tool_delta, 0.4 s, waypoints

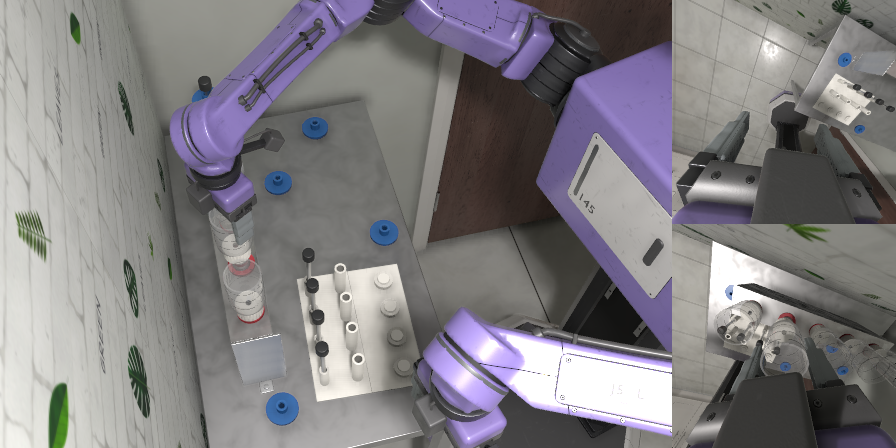R -160 937 597, 1 100 0, -69 0 72, 57. L 124 837 255, 0 100 0, -44 0 90, 94. Base. Camera 2020, 0 85 53, 100 0 0

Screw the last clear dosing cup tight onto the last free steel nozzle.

R514500502499501497498 L499501499 B500500500
